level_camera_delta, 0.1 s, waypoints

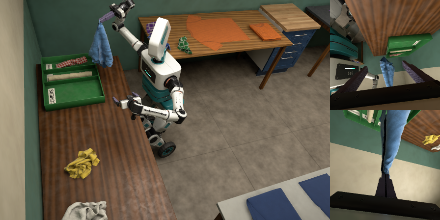R -334 1024 1713, -73 27 -62, 65 0 -76, 2. L -120 1286 1235, -38 47 80, -90 0 -43, 128. Base. Camera 1606, 9 74 66, 99 -12 0

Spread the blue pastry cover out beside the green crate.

R500501500500500500498 L500501500500500500500 B500500500
